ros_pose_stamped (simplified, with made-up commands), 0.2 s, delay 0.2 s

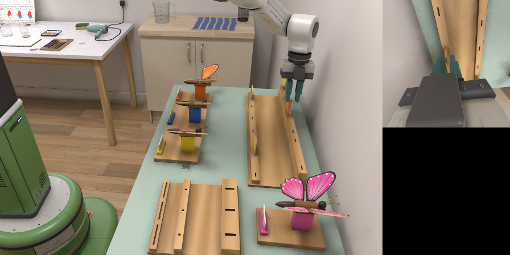R 939 21 126, -1 -8 -100, -99 11 0, 20. Base. Camera 630 -910 638, -2 83 -56, 100 2 -2
pose: {position: {x: 0.9392, y: 0.0212, z: 0.1265}, orientation: {x: 0.665, y: -0.746, z: 0.025, w: 0.029}}
gripper: {position: 0.0197}
base: {forward: 0.0000, left: 0.0000, turn_left: 0.000}

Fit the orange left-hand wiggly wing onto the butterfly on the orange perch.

pose: {position: {x: 0.9382, y: 0.0192, z: 0.1083}, orientation: {x: 0.665, y: -0.746, z: 0.026, w: 0.028}}
